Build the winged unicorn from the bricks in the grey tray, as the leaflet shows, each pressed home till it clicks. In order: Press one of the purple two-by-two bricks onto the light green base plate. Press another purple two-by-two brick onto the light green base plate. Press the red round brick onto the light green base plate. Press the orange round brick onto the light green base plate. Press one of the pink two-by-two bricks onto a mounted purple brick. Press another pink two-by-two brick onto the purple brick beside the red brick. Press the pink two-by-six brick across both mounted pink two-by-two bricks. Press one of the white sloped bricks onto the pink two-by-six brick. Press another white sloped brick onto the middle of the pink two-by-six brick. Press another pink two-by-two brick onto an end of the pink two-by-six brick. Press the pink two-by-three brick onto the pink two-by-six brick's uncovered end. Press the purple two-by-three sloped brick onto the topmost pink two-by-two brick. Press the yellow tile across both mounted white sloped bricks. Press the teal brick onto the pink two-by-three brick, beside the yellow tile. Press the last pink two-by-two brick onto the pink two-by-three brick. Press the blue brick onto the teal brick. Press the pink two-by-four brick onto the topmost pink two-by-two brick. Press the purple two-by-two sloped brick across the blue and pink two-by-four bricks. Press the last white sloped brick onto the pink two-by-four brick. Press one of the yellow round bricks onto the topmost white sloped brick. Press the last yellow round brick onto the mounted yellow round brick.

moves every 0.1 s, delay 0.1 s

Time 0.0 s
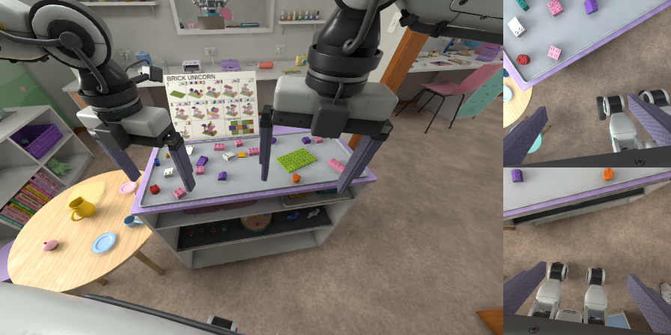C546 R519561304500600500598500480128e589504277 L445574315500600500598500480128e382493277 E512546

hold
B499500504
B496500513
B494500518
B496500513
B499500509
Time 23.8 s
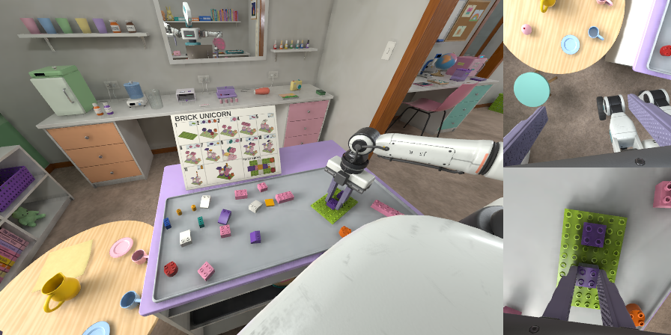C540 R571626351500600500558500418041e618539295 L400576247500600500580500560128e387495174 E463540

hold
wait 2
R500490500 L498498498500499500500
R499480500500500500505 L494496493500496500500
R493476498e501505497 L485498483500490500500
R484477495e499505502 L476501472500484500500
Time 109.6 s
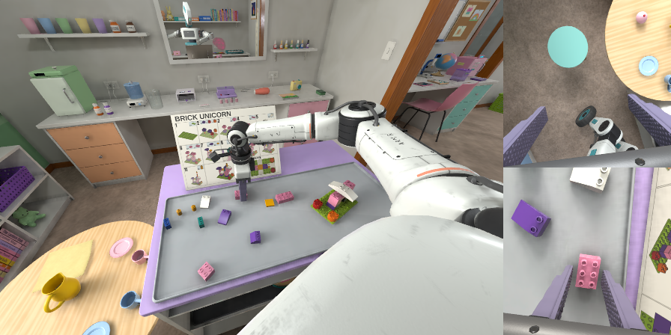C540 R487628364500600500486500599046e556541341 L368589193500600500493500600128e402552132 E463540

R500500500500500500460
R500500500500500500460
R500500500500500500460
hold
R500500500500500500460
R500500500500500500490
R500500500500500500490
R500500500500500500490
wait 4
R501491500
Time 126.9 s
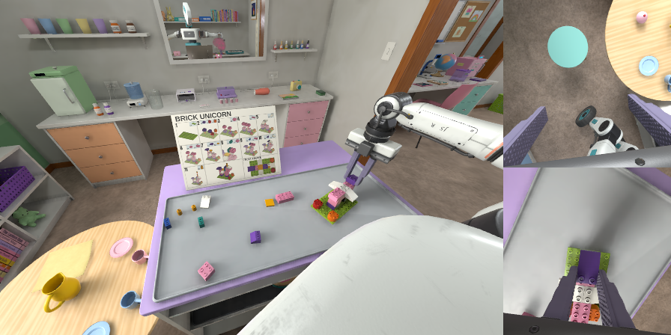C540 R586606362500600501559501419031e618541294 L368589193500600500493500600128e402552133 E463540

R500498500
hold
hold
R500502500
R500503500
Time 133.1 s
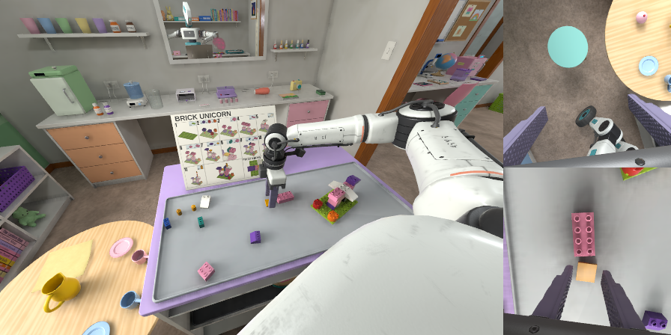C540 R513627355500600499513499401046e582539333 L368589193500600500493500600128e402552133 E463540

R500504500
R500502499
hold
R500501500
R500500500500500500460
R500500500500500500460
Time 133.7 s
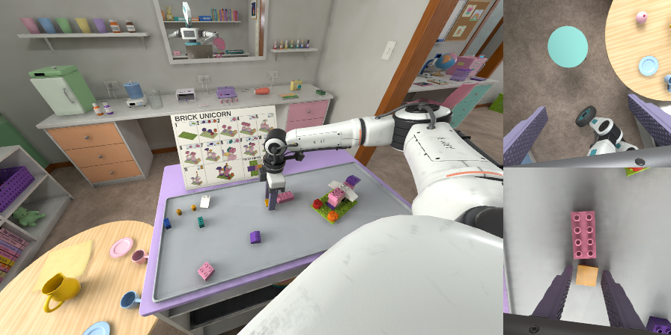C540 R513629355500600500513500401046e582540333 L368589193500600500493500600128e402552133 E463540

R500500500500500500460
R500500500500500500460
R500500500500500500490
R500500500500500500490
R500500500500500500490
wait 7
R500491500
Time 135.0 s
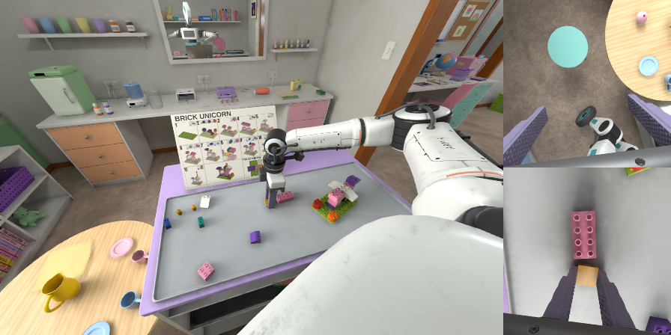C540 R513629355500600500513500401031e582540333 L368589193500600500493500600128e402552133 E463540

R501480500
R505465500500499500500
R511457501500497500500e514486492 Le500500500
R525462500500494500500
R539472500500491500500
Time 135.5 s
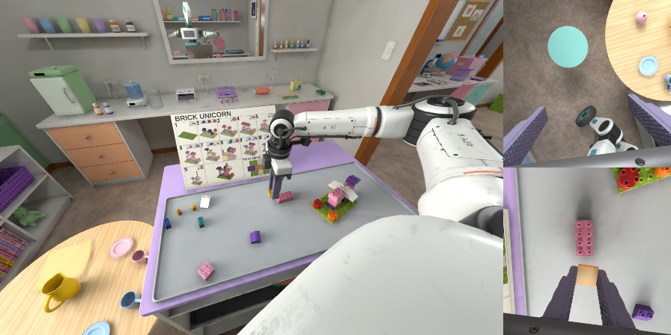C540 R519612355499600500518500402031e589535329 L368589193500600500493500600128e402552133 E463540

R553478501500489499500
R561480501500487499500
R564481500499486499500
R564483501499486499500
R564490501500486499500
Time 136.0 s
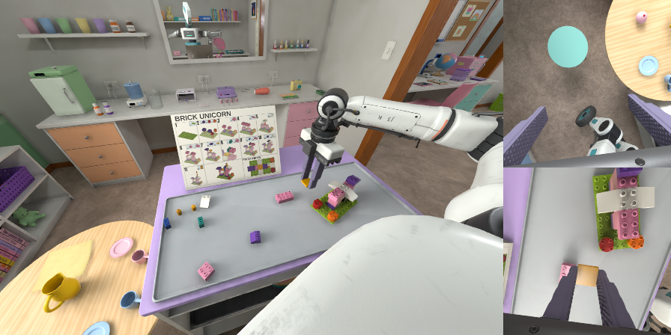C540 R551600355499600500541500409031e610537309 L368589193500600500493500600128e402552133 E463540

R562498501500487499500e522510463
R554505501500489499500e515509471
R542509501500491499500e511505477
R527511501500494499500e506503486
R513510500500497499500
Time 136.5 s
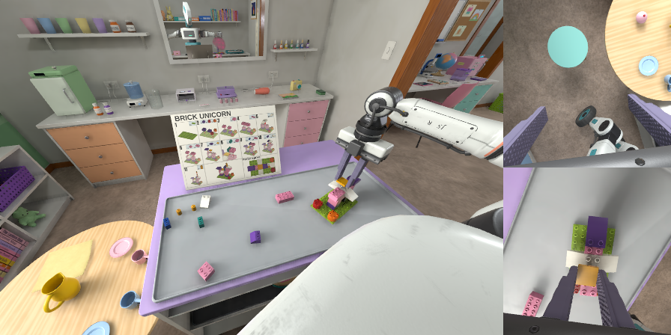C540 R576603356499600500558500418031e618541294 L368588193500600500493500600128e402552133 E463540

R504506500
R501503500
hold
hold
hold
R500502501500499500500
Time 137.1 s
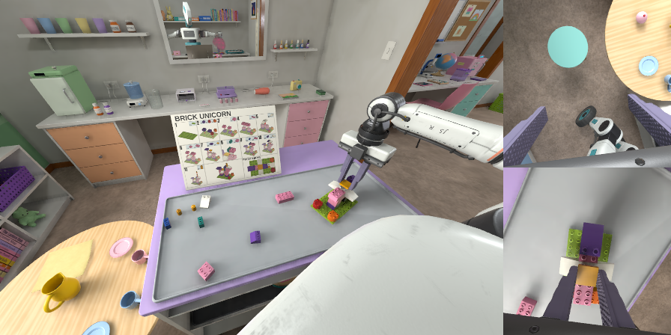C540 R578605356500600500558500419031e619541293 L368589193500600500493500600128e402552133 E463540

R500504501
R500504500
R500504500
R500505500
R500505500
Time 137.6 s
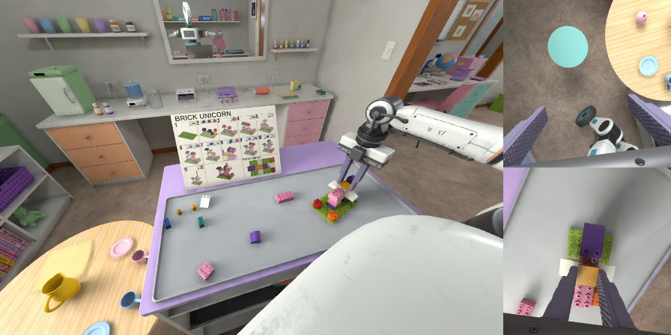C540 R578607356500600500559500419031e619541293 L368589193500600500493500600128e402552133 E463540

R500505500
R501506500
R501508500
R502509500
hold
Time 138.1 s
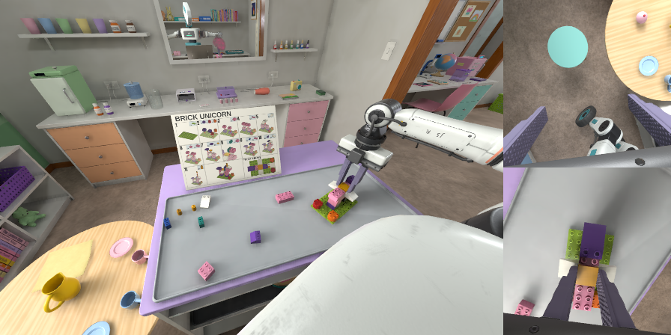C540 R578608356500600500559500419031e619541293 L368589193500600501493499600128e402552133 E463540

hold
hold
R501504500
R500501500500500500510
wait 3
R500500500
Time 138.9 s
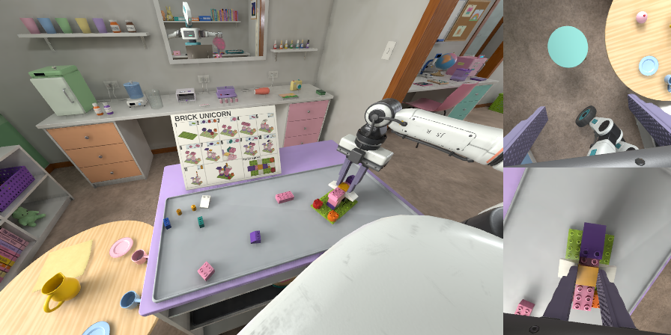C540 R578608356500600500559500419041e619541293 L368589193500600500493500600128e402552133 E463540

hold
hold
hold
R500491500
R497483500500500500505
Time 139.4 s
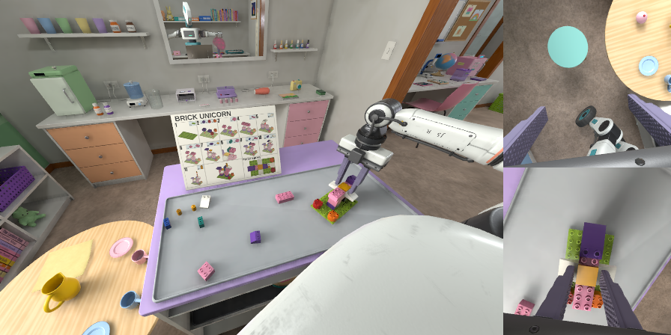C540 R577608356500600500559500419041e619541293 L368588193500600500493500600128e402552133 E463540

R489481498500501500500
R478484496
R462490493500502500500
R449496491499503500500
R441500490499503500500
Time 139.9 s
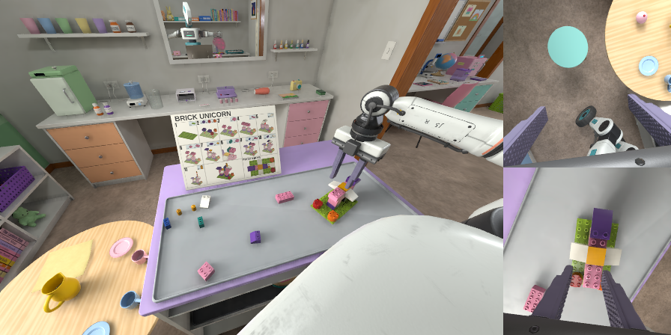C540 R568600354500600501557501418046e617540297 L368588193500600500493500600128e402552133 E463540

R438502489500503500500
R437504488500503500500
R437505488500503501500
R437506489500504501500e462491538 Le500499500
R437506489500504501500e457490537
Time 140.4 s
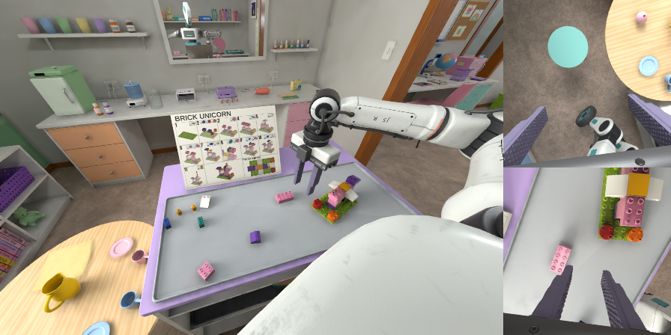C540 R531602347500600500552500415046e598535322 L368589193500600500493500600128e402552133 E463540

R437506489500503501500e450492535
R437508488500503501500e447494531
R437509489500504501500
R437509489500504501500
R437509489500503501500
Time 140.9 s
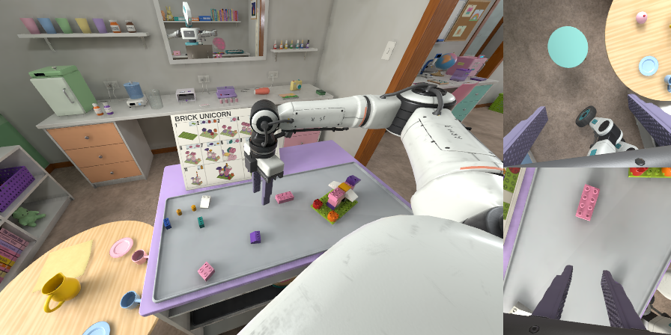C540 R497606341501600500546499411046e567532338 L368589193500600500493500600128e402552132 E463540

R437509489500503501500
R438511489500503501500e439503505
R439512490500503501500e441503499 Le500501500
R447514491501503501500
R459516493501502501500
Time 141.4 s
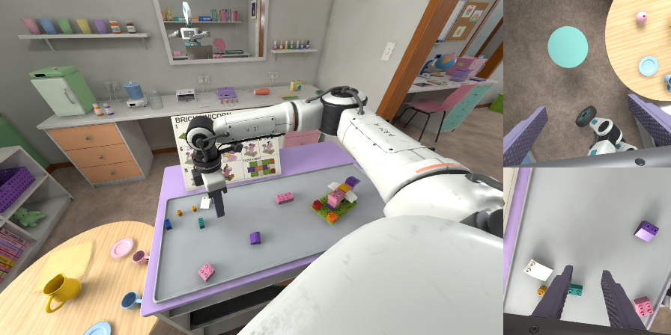C540 R463612335501600499541499409046e534534340 L368589193500600500493500600128e402552132 E463540

R474514497
R488513499
R496507501
hold
hold
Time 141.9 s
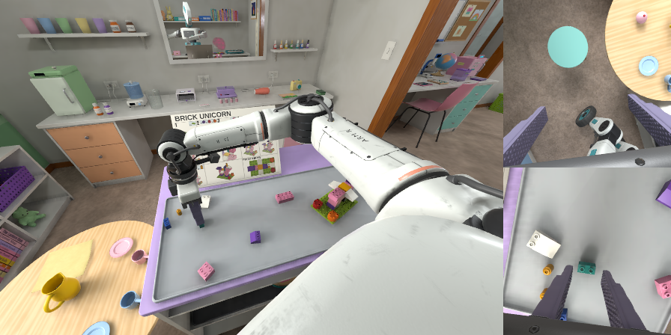C540 R453618333500600500540500408046e527537339 L368589193500600500493500600128e402552133 E463540

hold
R500507500500501500500
R500514500
R500518500500501500500
R500518500
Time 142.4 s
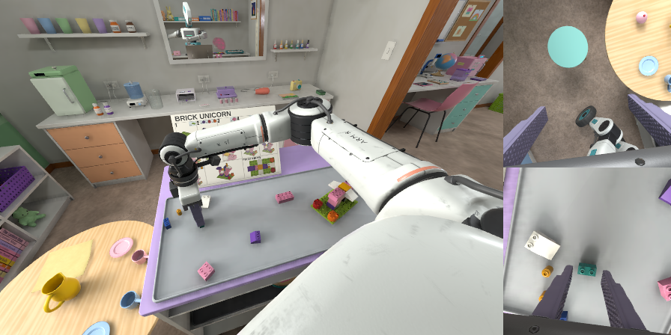C540 R453622333500600500539500408046e526540338 L368589193500600500493500600128e402552133 E463540

R500515500
R500509500
R500504500
hold
hold
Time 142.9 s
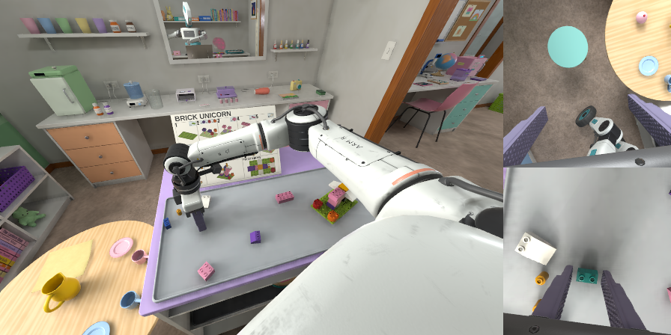C540 R453627333500600500538500408046e526542338 L368589193500600500493500600128e402552133 E463540

R500500500500500500460
R500500500500500500460
R500500500500500500460
hold
hold
R500500500500500500469
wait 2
R502490500
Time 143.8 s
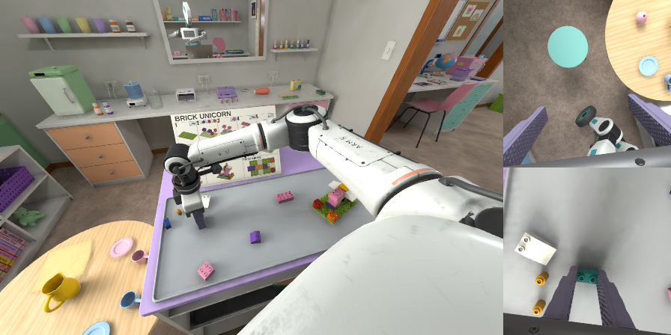C540 R453627333500600500538500408031e526542338 L368589193500600500493500600128e402552133 E463540

R506479501
R517470503500499500500
R531467505500498500500
R547472508499497500500
R558481509499497499500
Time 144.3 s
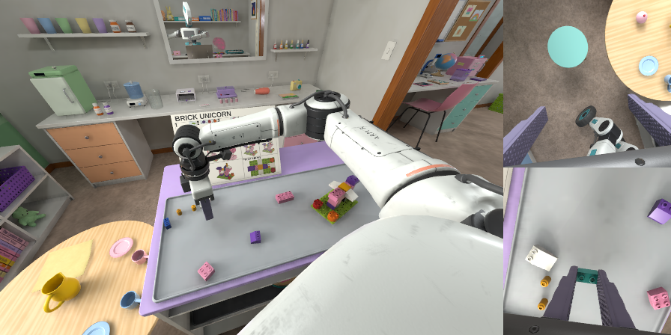C540 R463614335499600501540501408031e535536340 L368589193500600500493500600128e402552133 E463540

R564486510499497499500e563490498
R566487510500497499500
R567488510500496499500
R567489511499496499500
R567489511499497499500
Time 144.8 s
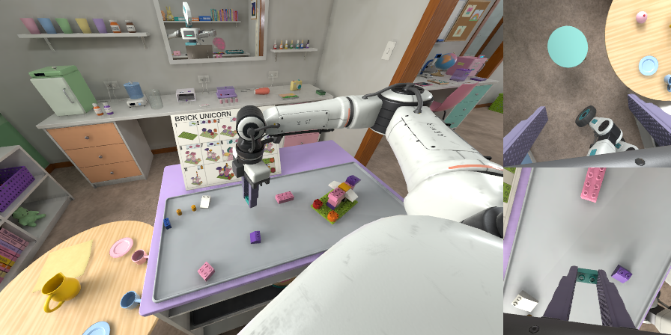C540 R498606340499600500546501411031e570532338 L368589193500600500493500600128e402552133 E463540

R567490511500497498500
R567491511500496498500
R566491511500496499500
R566492511500496499500
R567493511500496499500
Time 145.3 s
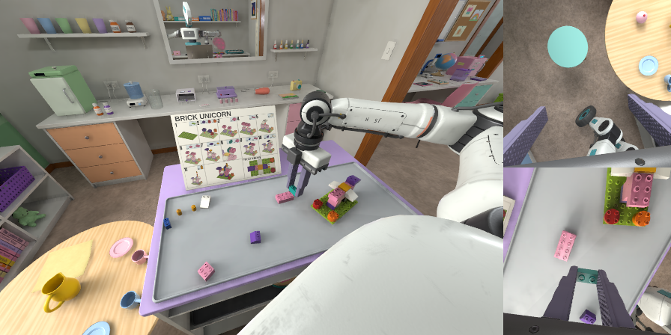C540 R537600347499600500553501415031e606536314 L368589193500600500493500600128e402552133 E463540

R567495511500497499500e529512457
R564498510499497499500
R556502509500497499500
R546506508500498499500
R529509505500499499500
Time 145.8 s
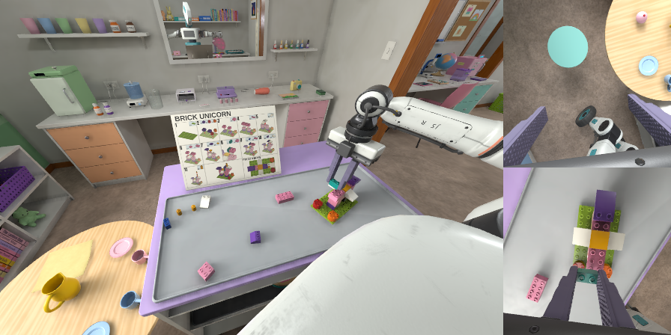C540 R567600351499600500557501418031e617541297 L368589193500600500493500600128e402552132 E463540

R514510503
R505507502
hold
hold
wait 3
R500502500500499500500
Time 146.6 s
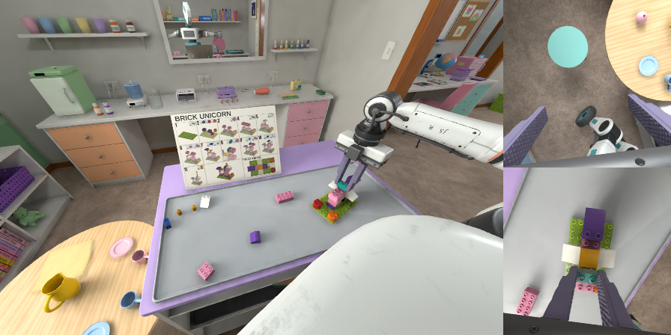C540 R573603353500600500558500418031e619541293 L368589193500600500493500600128e402552133 E463540

R500504500
R500505499
R500505499
R500504500
R500504501
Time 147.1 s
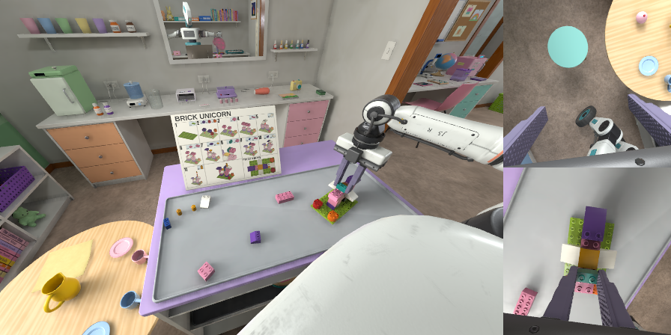C540 R573605352500600500558500419031e619541293 L368589193500600500493500600128e402552133 E463540

R500504501
R500505500e501504498
R501506500
R501506500
hold
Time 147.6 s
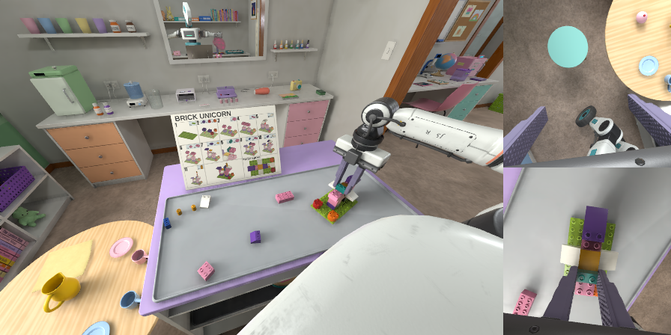C540 R573606353500600500558500419031e619541293 L368589193500600500493500600128e402552133 E463540

hold
R500502500
R500501500500500500510
hold
R500500500
hold
R500500500
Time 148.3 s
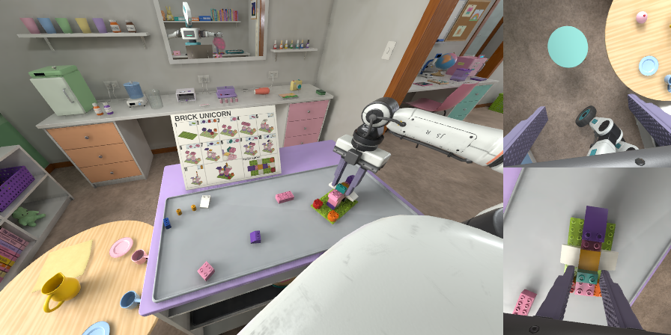C540 R573606352500600500558500419041e619541293 L368588193500600500493500600128e402552133 E463540

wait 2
R500491500
R499481499500500500505
R493476498
R484476497500499500500
R469485493500498500500
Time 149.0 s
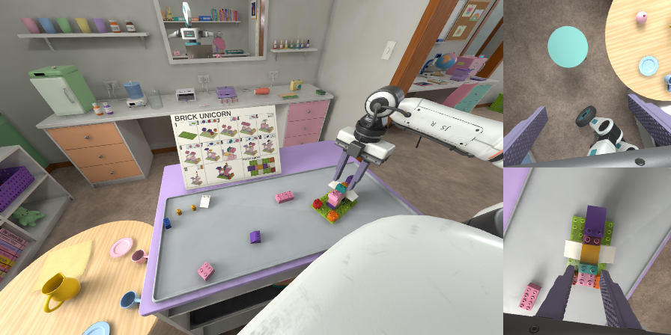C540 R569597352500600500559501419045e618541295 L368588193500600500493500600128e402552133 E463540

R455496489500497500500
R445503484499496499500
R440505481499496500500
R439506479500496501500
R440507477500496501500
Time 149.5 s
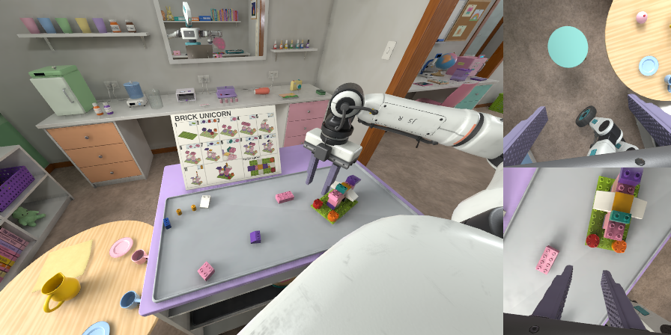C540 R540598343500600500564500423046e608536311 L368588193500600500493500600128e402552133 E463540

R441508475500496501500e464491537
R441508474500496501500e458488537
R443508473500496501500
R444509471499496501500
R445510468499496501500
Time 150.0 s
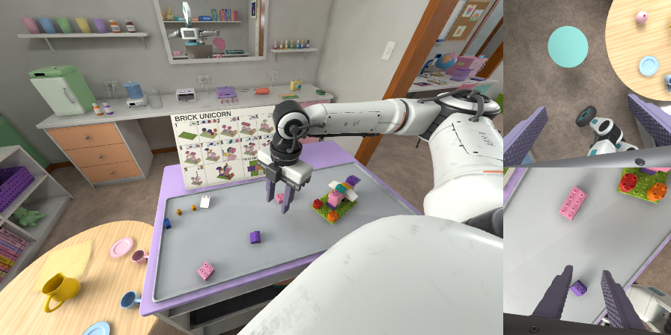C540 R509603328501600500570500429046e583532332 L368589193500600500493500600128e402552133 E463540

R445511467500496501500
R446511465500496501500e434498519
R448511464500496501500e432499512
R449512463500496501500e433501506
R451514462499496501500
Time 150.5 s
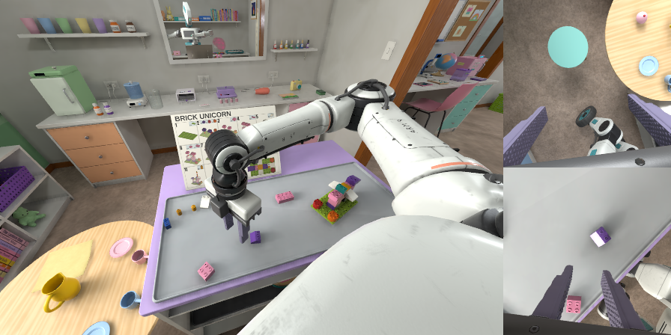C540 R483608311501600500575500433046e554531341 L368589193500600500493500600128e402552133 E463540

R459517466499496501500
R468519473500497501500
R480517483
R489512492500499501500
R496507498
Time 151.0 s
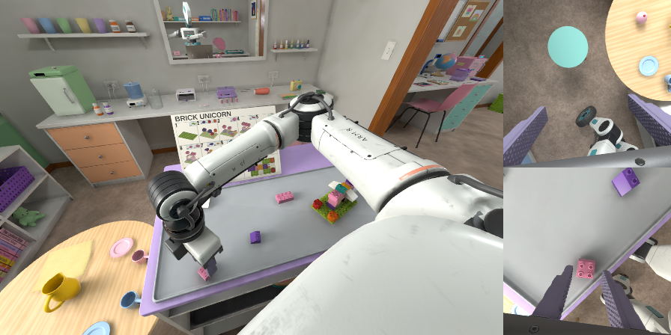C540 R466617296501600500578499437046e527536339 L368589193500600500493500600128e402552133 E463540

hold
hold
hold
R500506500
R500513500
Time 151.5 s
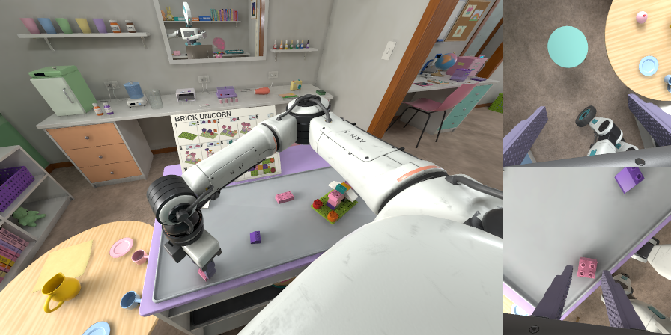C540 R465619296500600500578500438046e525538338 L368589193500600500493500600128e402552133 E463540

R500517500
R500517501
R501514500
R500509500
R500504500
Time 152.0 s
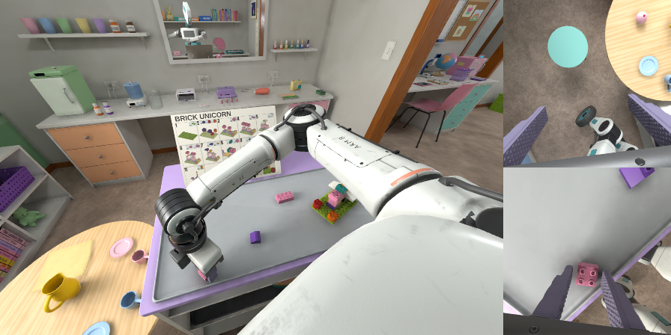C540 R465627296500600500578500438046e525542338 L368589193500600500493500600128e402552132 E463540

hold
hold
R500500500500500500460
R500500500500500500460
R500500500500500500460
R500500500500500500464
